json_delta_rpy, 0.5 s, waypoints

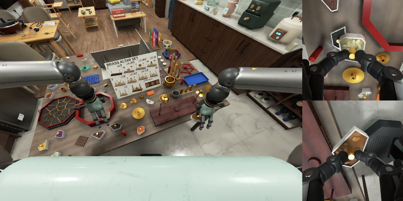R 403 -302 142, -3 -1 -100, -99 -16 3, 8, tips 0 -16 144, 23 77 145, 0 10 147, -23 77 145. L 411 299 167, -2 -1 -100, 95 31 -3, 8, tips 0 13 145, 23 -81 144, 0 -13 146, -23 -81 144. Base. Head 0 56. Camera 127 2 725, 56 0 -83, 0 -100 0

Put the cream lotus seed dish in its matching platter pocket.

{"right": {"position": {"x": -0.5, "y": -0.7, "z": 0.2}, "rotation": {"roll": 0.1, "pitch": 0.0, "yaw": 0.0}, "grip": 0.00, "thumb": {"thumb_x": 0.0, "thumb_y": 10.4, "thumb_z": -4.2}, "index": {"index_x": 0.0, "index_y": 0.1, "index_z": -0.1}, "middle": {"middle_x": 0.0, "middle_y": -16.3, "middle_z": -7.2}, "ring": {"ring_x": 0.0, "ring_y": 0.1, "ring_z": -0.1}}, "left": {"position": {"x": -0.5, "y": -0.7, "z": 0.7}, "rotation": {"roll": 0.1, "pitch": -0.1, "yaw": 0.0}, "grip": 0.00, "thumb": {"thumb_x": 0.0, "thumb_y": -11.4, "thumb_z": -5.0}, "index": {"index_x": 0.0, "index_y": -0.6, "index_z": -0.3}, "middle": {"middle_x": 0.0, "middle_y": 18.9, "middle_z": -8.9}, "ring": {"ring_x": 0.0, "ring_y": -0.6, "ring_z": -0.3}}, "base": {"forward": 7.4, "left": 77.0, "turn_left": -3.7}, "head": {"pan": 0.1, "tilt": -0.1}}
